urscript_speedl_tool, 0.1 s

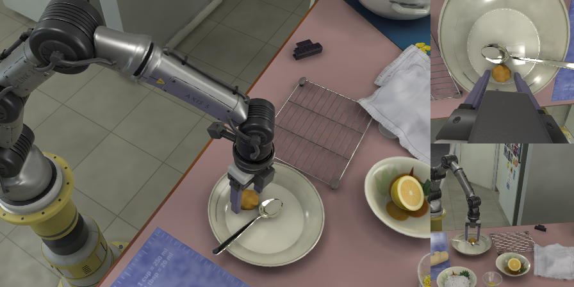R 60 744 395, 0 100 0, -72 0 -70, 55. Camera 1673, 0 82 58, 100 1 0

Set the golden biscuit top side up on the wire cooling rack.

speedl(in_tool([0.005, -0.002, 0.023, 0.00, 0.00, 0.00]), a=5)
rq_move(85)
